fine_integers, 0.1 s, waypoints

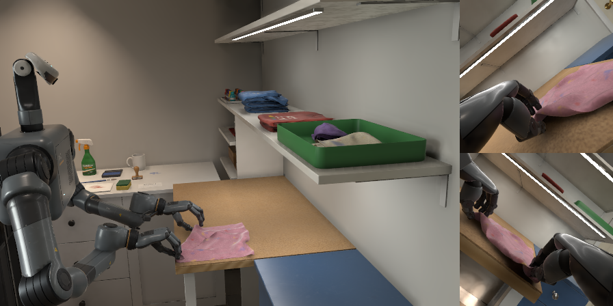R 442 -57 859, 61 0 -79, 79 -1 61, 0, tips 15 43 123, 24 50 125, 6 48 124, -13 48 121. L 530 149 860, 57 -7 -82, -82 8 -57, 22, tips 17 -28 123, 25 -66 125, 6 -66 124, -14 -66 121. Base. Camera 398 -1322 1463, 18 96 -22, 98 -19 -4
44222,-5723,85864,18514,18352,6317,0,1492,4277,12309,2369,4961,12467,560,4781,12442,-1262,4772,12107,53006,14928,85958,-17883,19857,-6326,2215,1666,-2764,12341,2526,-6619,12465,560,-6639,12441,-1432,-6643,12115,0,0,0

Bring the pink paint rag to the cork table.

44311,-5718,85936,18592,18323,6320,0,2122,7227,10836,2180,2993,11505,560,3891,11978,-1316,4863,12096,51943,15470,86670,-17974,20698,-5183,2220,1677,-2757,12338,2508,-6629,12463,560,-6647,12438,-1408,-6683,12113,-96,0,7
